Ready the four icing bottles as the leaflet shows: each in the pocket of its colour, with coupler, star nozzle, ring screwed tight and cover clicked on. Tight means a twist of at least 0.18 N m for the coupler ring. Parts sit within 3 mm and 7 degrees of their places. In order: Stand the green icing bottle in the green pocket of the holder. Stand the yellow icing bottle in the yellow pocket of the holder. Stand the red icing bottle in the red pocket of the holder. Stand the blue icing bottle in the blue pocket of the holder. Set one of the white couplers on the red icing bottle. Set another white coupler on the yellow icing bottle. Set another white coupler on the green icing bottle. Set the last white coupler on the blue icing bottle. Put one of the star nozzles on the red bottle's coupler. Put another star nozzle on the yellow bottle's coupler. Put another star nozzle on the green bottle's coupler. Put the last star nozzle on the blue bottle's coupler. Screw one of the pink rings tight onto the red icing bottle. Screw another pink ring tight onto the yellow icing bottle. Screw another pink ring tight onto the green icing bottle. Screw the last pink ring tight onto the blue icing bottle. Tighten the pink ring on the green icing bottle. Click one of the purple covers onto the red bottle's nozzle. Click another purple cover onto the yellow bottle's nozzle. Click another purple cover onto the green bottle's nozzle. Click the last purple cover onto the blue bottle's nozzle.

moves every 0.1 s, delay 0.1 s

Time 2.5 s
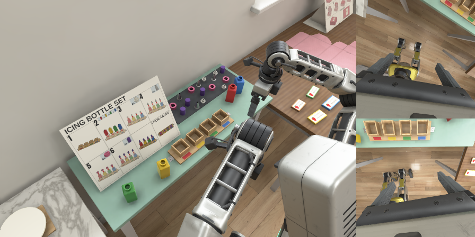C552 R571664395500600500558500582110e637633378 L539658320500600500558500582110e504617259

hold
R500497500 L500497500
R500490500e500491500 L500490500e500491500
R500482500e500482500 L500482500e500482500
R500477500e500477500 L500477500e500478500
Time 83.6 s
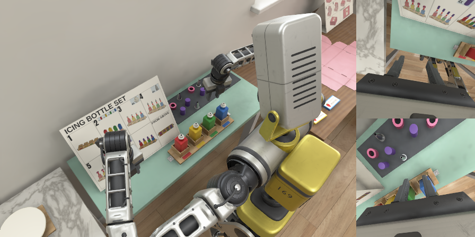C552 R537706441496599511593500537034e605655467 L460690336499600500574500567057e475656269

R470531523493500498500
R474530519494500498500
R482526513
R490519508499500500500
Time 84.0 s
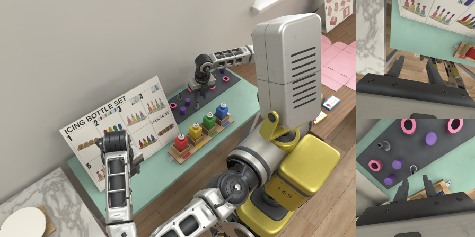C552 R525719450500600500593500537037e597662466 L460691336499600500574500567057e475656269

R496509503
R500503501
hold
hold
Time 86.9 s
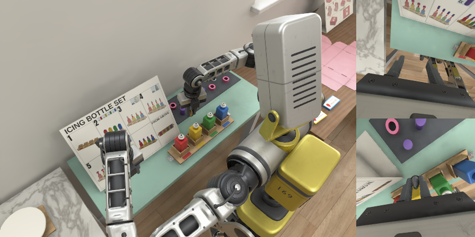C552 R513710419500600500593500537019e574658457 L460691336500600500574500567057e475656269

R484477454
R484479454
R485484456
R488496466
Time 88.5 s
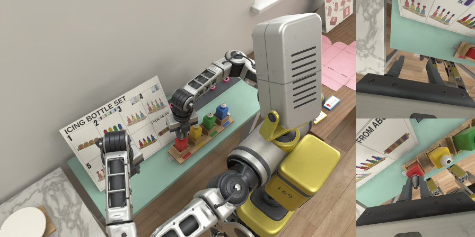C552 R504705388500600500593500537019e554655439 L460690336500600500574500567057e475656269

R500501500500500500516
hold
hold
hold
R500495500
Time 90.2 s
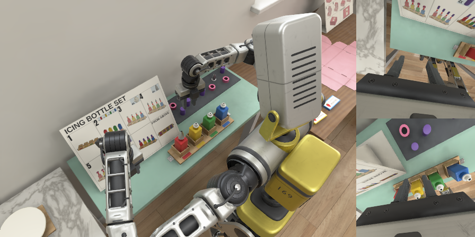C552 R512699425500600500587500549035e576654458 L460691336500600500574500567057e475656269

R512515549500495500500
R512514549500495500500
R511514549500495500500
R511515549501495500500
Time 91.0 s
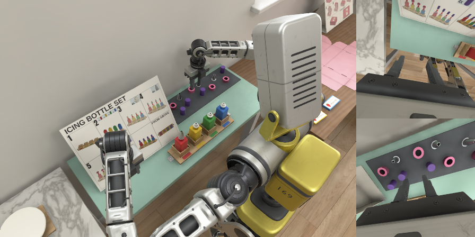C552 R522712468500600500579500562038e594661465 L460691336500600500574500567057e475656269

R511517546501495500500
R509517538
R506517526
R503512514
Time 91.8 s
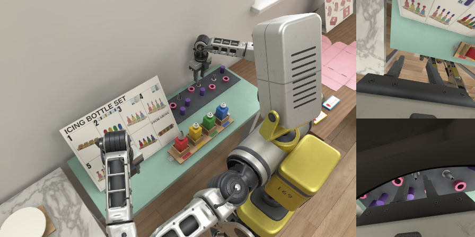C552 R527723491500600500575500567038e595665465 L460691336500600500574500567057e475656269

hold
R500508499
R500516499
R500520500
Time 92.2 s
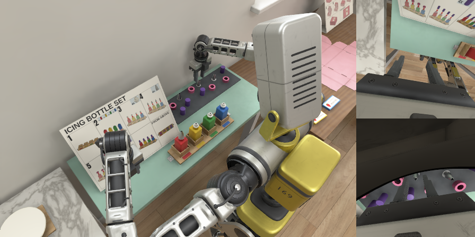C552 R527724491500600500574500567038e595666465 L460691336500600500574500567057e475656269

R500518500
R500515500
R500511500
hold
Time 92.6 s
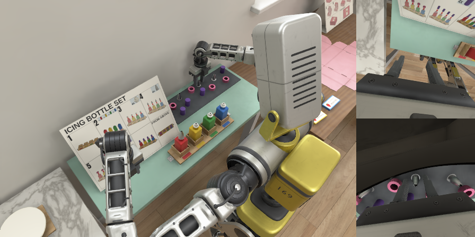C552 R527731491500600500574500567038e594669465 L460691336500600500574500567057e475656269

hold
hold
R500500500500500500463
hold
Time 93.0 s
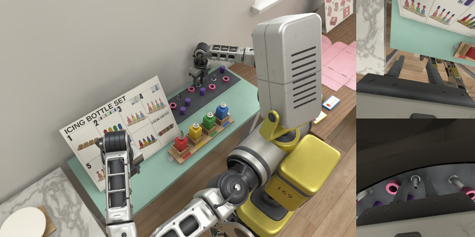C552 R527733491500600500574500567038e594670465 L460691336500600500574500567057e475656269

hold
hold
R499495500
R499486499
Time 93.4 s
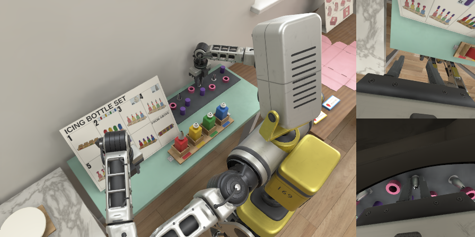C552 R527733491500600500574500567019e594670465 L460691336500600500574500567057e475656269

R499477491500501500500
R498472478500503500500
R497471465500504500500
R496475456500505500500
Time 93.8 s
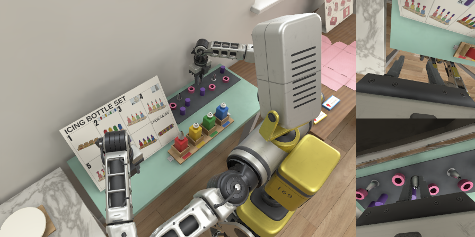C552 R527724486500600500575500566019e596666465 L460691336500600500574500567057e475656269

R495480451499505500500e502490501
R495483450499505500500e496491500
R494483449499505500500e493492499
R494483449499506500500
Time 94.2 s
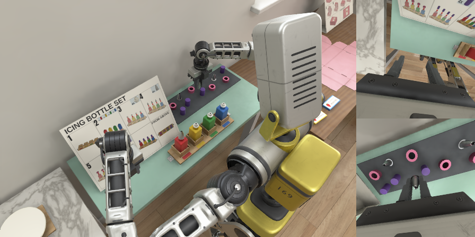C552 R525715466499600501580500560019e597662466 L460691336500600500574500567057e475656269

R495483449499506500500
R495484448500505499500
R494484449500505500500
R494484449499506500500
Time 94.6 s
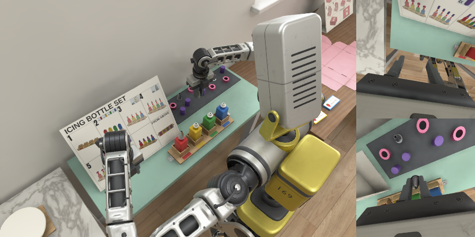C552 R523707444500600501585500553019e592659465 L460690336500600500574500567057e475656269

R495483449499506500500
R495483449500506500500
R495486450500505500500
R494490450500505500500
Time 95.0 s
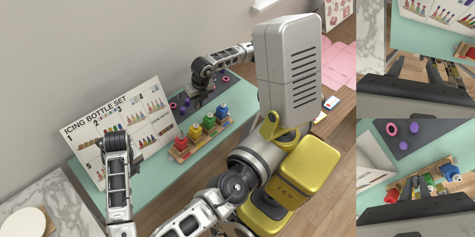C552 R521700421500600500589500546019e581655460 L460691336499600500574500567057e475656269

R495497458499504500500
R497506471
R499509485
R499506494
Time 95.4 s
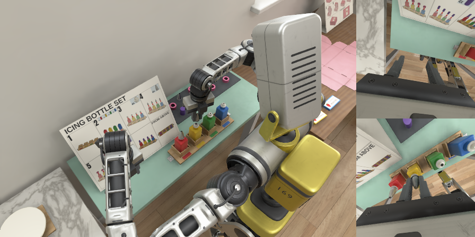C552 R519699404500600500591500541019e570653454 L460691336500600500574500567057e475656269

hold
hold
hold
R500506501
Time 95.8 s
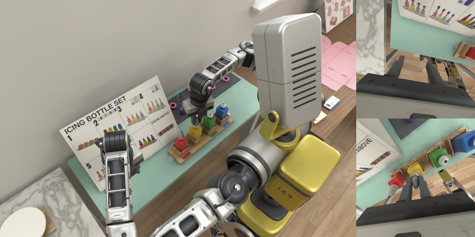C552 R519700402500600500591500541019e569654454 L460691336500600500574500567057e475656269

R500512501
R500513501
R500509501
R500505500
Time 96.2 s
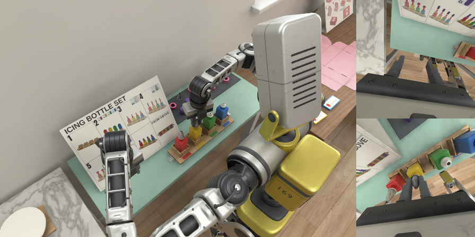C552 R519705403500600500591500541019e570656454 L460691336500600500574500567057e475656269

hold
hold
R500500500
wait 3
R500500500500500500516
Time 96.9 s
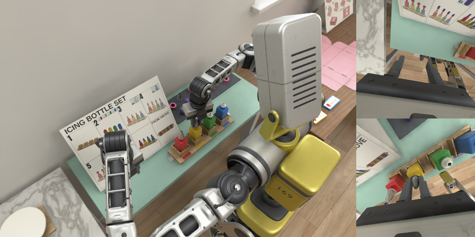C552 R519705403500600500591500541019e570657454 L460691336500600500574500567057e475656269

R500501500
hold
hold
R500497500
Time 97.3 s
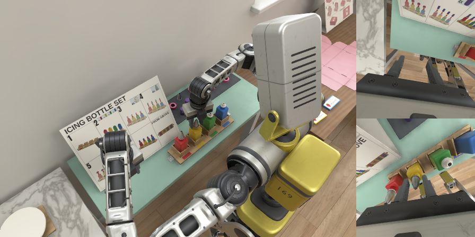C552 R519705403500600500591500541035e570657454 L460691336500600500574500567057e475656269

R500489500
R500480502
R498471508
R495471518500499500500
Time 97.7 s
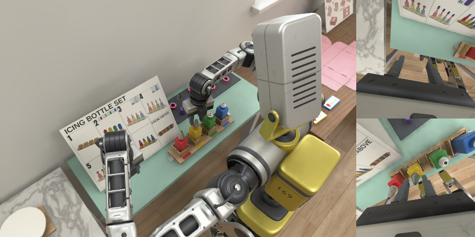C552 R519699403500600500591500541035e570654454 L460691336500600500574500567057e475656269

R491487533500498500500
R489504543500497500500
R488516547500496500500
R488520546500496500500
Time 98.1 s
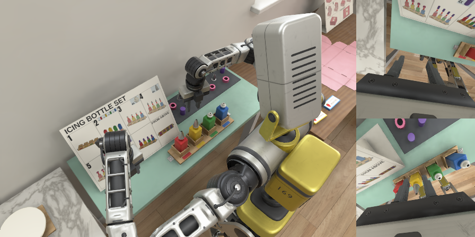C552 R515696418500600500590501544035e574652456 L460691336500600500574500567057e475656269

R488522545501496500500
R488522544501496500500
R488522544500496500500
R489521545500496500500
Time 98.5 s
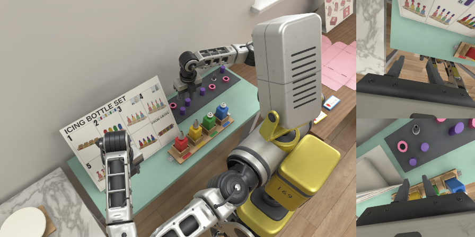C552 R509705437500600500587500550035e578657459 L460691336499600500574500567057e475656269

R488521545501496500500
R488522543501496500503
R488523540501497501500
R490523535501497501500
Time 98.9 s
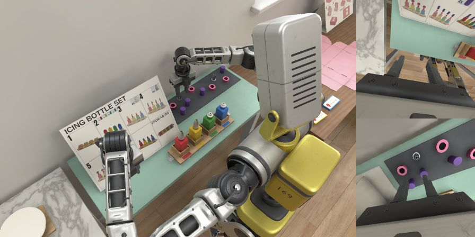C552 R504714457501600500584500554038e576661458 L460691336499600500574500567057e475656269

R493520524
R496516513
R498508505
hold
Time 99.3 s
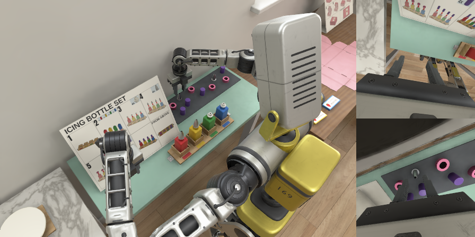C552 R502723466500600500583500556038e573665456 L460691336499600500574500567057e475656269

hold
hold
hold
R500507500
R500515500
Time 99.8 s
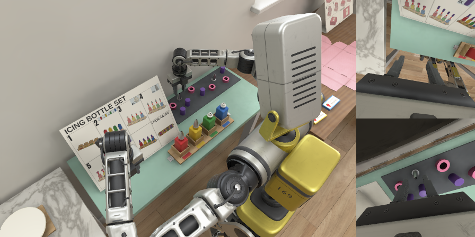C552 R502723466500600501583500556038e573665456 L460691336500600500574500567057e475656269

R500520500
R499520500
R500516500
R500511500
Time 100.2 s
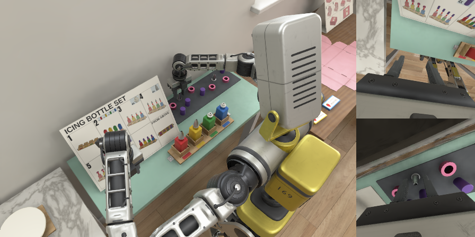C552 R501731466500600500583500556038e573669455 L460691336500600500574500567057e475656269

R500506500
hold
R500500500
R500499500499500500463
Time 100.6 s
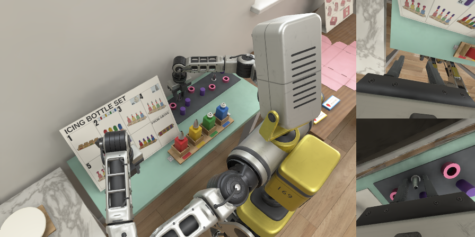C552 R501733466500600501583500556038e573670455 L460691336500600500574500567057e475656269

hold
R500500500
hold
R500499500
R500492500
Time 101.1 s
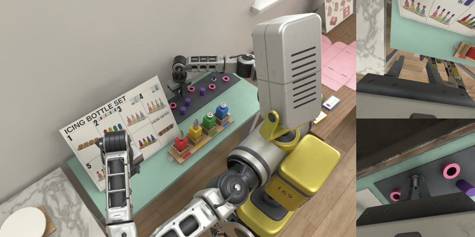C552 R501733466500600500583500556019e573670455 L460691336500600500574500567057e475656269

R501482498
R507473490500502500500
R513468480500503500500
R519469472500504500500
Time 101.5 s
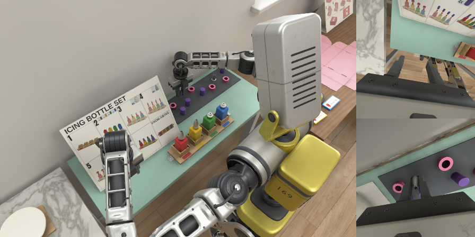C552 R503724463500600500584500555019e575667457 L460691336500600500574500567057e475656269

R523472466500504499500
R525475462500505499500
R526477460499505499500
R526477460499505500500
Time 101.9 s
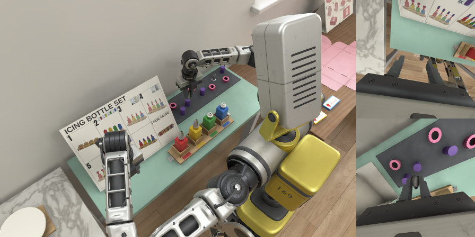C552 R513712448500600501587500549019e583662462 L460691336500600500574500567057e475656269

R526477461499505500500
R526477461499506499500
R526478460499506499500
R526481460500505499500
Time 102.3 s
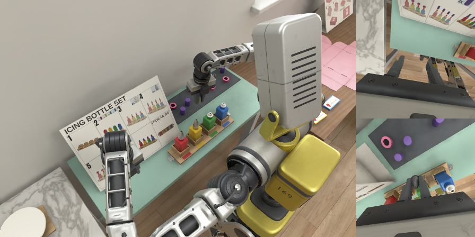C552 R525702432500600500591500542019e589658464 L460691336500600500574500567057e475656269

R524485463500504500500e501488500
R518497472
R511507482499501499500
R505508491
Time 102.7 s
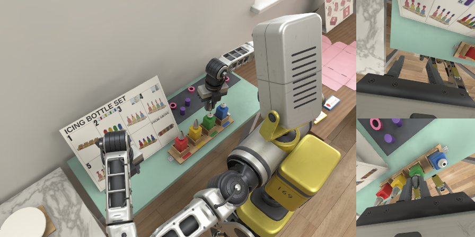C552 R534699418499600501592500538019e589654464 L460690336499600500574500567057e475656269

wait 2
R500500500
R500501500
R500507500
R501513499
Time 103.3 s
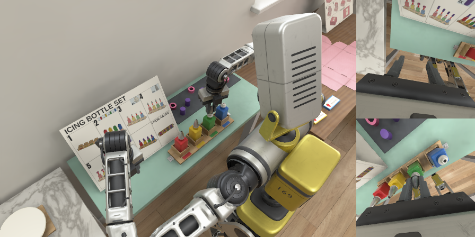C552 R535700417500600500593500538019e589655464 L460691336500600500574500567057e475656269

R501513499
R500509500
R500505500
hold
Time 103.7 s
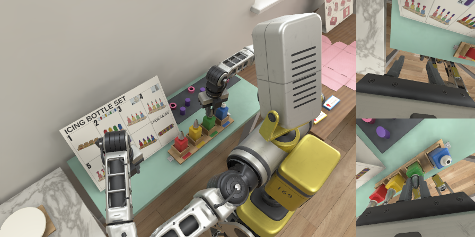C552 R535705416500600500593500538019e589658464 L460691336500600500574500567057e475656269

hold
R500500500
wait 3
R500500500500500500516
R500501500
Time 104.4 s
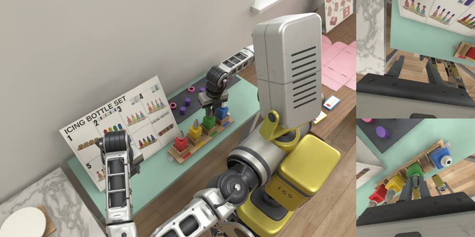C552 R535705416500600500593500538019e589658464 L460691336500600500574500567057e475656269

hold
hold
R500497500
R500489500
